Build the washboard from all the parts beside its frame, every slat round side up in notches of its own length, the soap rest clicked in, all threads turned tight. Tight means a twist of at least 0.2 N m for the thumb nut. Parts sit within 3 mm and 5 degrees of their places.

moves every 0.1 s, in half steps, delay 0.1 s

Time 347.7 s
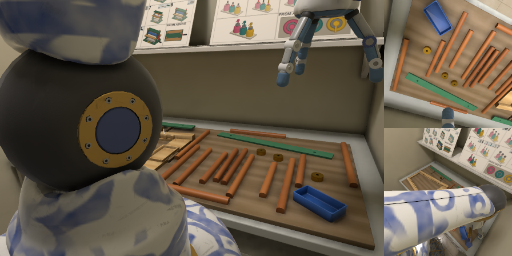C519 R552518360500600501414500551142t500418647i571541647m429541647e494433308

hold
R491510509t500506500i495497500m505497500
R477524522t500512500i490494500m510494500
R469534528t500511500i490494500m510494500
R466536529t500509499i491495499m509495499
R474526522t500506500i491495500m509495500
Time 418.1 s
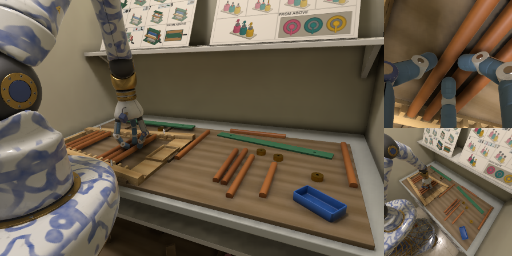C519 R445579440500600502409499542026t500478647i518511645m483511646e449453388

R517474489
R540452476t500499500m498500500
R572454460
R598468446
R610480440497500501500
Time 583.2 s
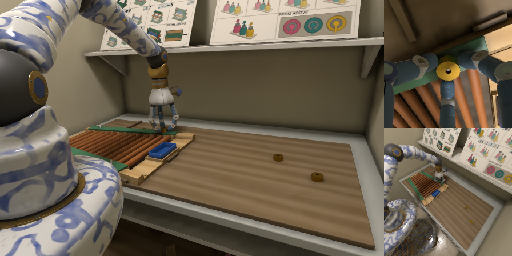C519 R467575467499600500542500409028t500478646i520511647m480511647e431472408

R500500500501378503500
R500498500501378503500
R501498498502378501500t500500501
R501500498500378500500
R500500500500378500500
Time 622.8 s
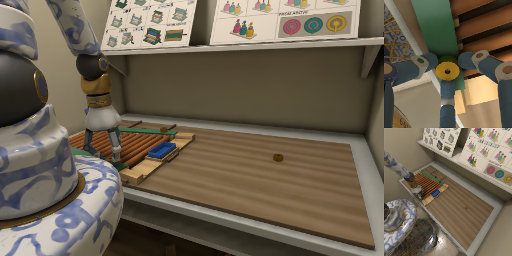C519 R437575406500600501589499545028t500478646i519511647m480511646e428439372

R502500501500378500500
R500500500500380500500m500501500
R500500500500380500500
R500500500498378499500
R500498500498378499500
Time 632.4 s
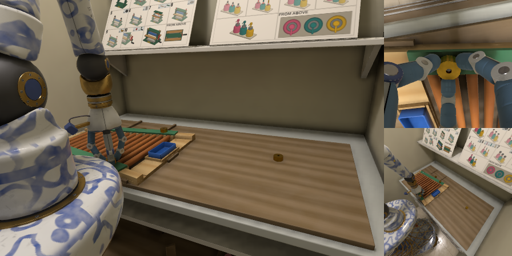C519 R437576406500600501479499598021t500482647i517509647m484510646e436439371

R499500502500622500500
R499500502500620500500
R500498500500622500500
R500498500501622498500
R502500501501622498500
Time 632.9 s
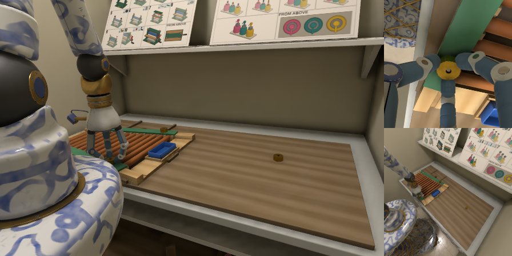C519 R437576406500600500579500561021t500482647i517508647m484510646e428440372

R502500501502620501500
R502498501502620501500
R500498500500622500500
R500500500500622500500
R501500498500622500500
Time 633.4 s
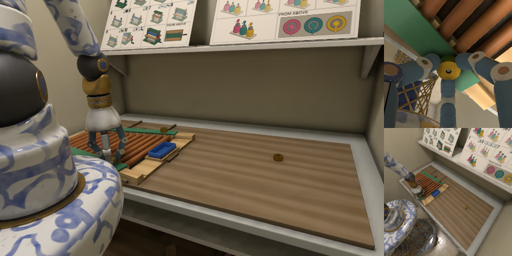C519 R437576406500600501594501466021t500482647i516509647m484510646e423440373

R501498498500620500500
R501500498500622500500t500504498i495498498m503498498
R501500498501622498500t500501500i499500500m500501500e452514504
R501498498500594500500t500499500i501501500m499501500
R500498500500546500500t500499500i501501500m499501500
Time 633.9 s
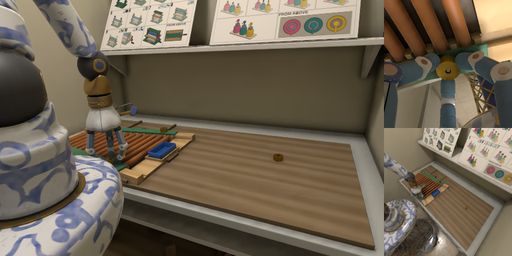C519 R437576406500600501513501401023t500481647i517508647m483510646e413443374

Rt500498500i501502500m498501500
Rt500497500i502502500m497501500
Rm498501500
Rm499500500
R500500500500466500500t500499499i501501499
R500500500498420499500t500500499i500501499
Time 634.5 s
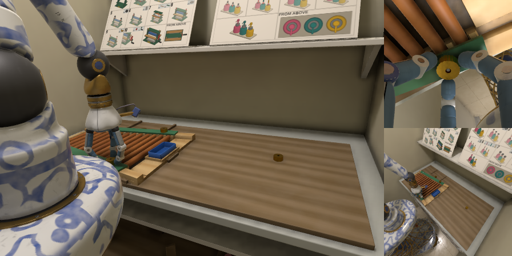C519 R437576406500600501502501400029t500477647i520511647m480512646e411443374

R500500500498392499500
R500500500500384500500
R500500500500382500500
R500500500500384500500
R500498500500384500500
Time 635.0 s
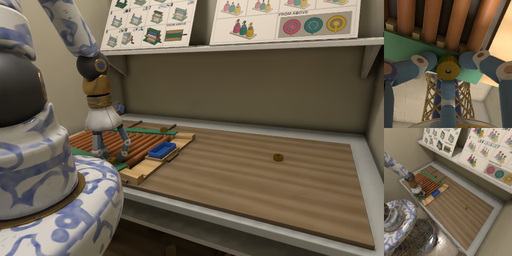C519 R437576406500600501586500449029t500477646i520511646m480512646e420441373

R501498498500384500500
R501500498498384499500
R500500500498384499500
R500500500497384501500
R501498498499384502500
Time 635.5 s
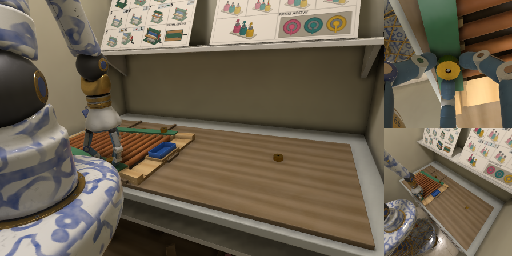C519 R437576406501600501591499542029t500477646i520512646m480512646e427440372

R500498500500384500500
R500500500500384500500
R500500500498382499500
R500500500498384499500
R500500500498384499500
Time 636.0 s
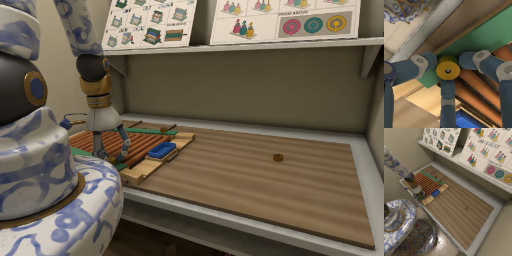C519 R437576406501600501496499600029t500477646i520512646m480512646e435439372

R500500500499384502500
R500500500499384502500
R501500498500386500500
R500500500500384500500
R500498500498384499500e519502499
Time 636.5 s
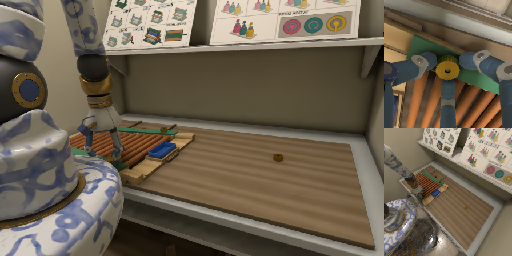C519 R437576406500600501415500553029t500477646i520512646m480512646e441440371

R502498501498384499500
R500500500500384500500t500501500i499500500
R500500500500384500500t500505500i496498500m503498500
R500500500500386500500
R500500500500418500500t500505500i496497500m503498500
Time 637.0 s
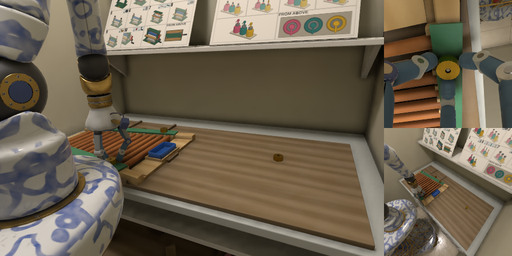C519 R438576406501600501418501442026t500480646i518511647m481511646e450441371

R500500500500464500500t500499500i500499500m504498500
Rt500501500i499499500m501500500
Rt500505498i495497498m505498498
Rt500509496i490495495m507496496
R500500500500534500500
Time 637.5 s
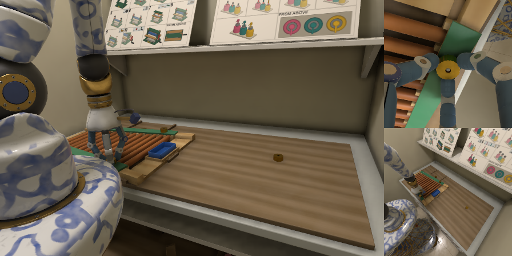C519 R438576406501600501436501423023t500480647i517510647m483509646e451441371

R500500500500580500500t500507497
R500498500502608501500i492496496
R500498500502616501500
R500500500500616500500
R498500499500616500500
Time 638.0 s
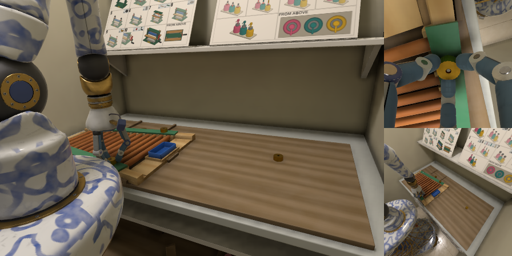C519 R438576406500600501400500492021t500482646i517509646m484510646e444440371

R500498500500618500500
R500498500500618500500
R500500500500616500500i491497496m506495497
R500500500502616501500
R500498500502616501500
